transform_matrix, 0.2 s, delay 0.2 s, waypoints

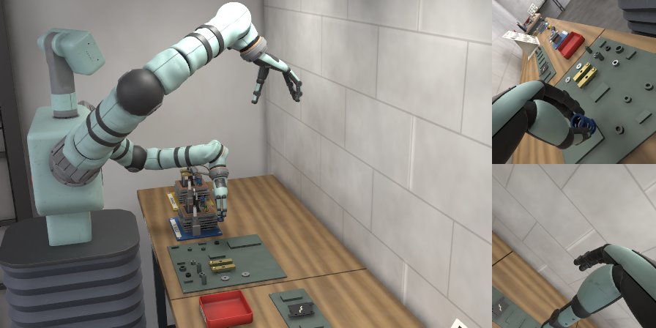R 484 -284 1464, 0 0 -100, 100 0 0, 81, tips 13 -10 103, 18 89 104, 3 90 105. L 433 201 992, 0 0 -100, -2 100 0, 15, tips 13 -25 104, 20 -53 105, 5 -52 105. Base. Camera 85 -1639 1756, 22 93 -30, 97 -24 -3
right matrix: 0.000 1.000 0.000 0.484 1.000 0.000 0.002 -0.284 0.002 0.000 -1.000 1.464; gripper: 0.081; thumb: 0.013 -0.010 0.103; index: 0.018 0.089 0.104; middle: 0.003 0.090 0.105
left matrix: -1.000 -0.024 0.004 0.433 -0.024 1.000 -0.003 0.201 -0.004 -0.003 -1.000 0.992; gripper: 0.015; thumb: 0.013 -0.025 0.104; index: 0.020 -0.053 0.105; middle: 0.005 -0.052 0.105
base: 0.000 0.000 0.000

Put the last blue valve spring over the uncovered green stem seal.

right matrix: 0.001 1.000 -0.001 0.484 1.000 -0.001 0.001 -0.283 0.001 -0.001 -1.000 1.464
left matrix: -1.000 -0.024 0.002 0.412 -0.024 1.000 -0.006 0.329 -0.002 -0.006 -1.000 1.025; gripper: 0.000; thumb: 0.014 -0.036 0.101; index: 0.019 -0.047 0.103; middle: 0.005 -0.047 0.103
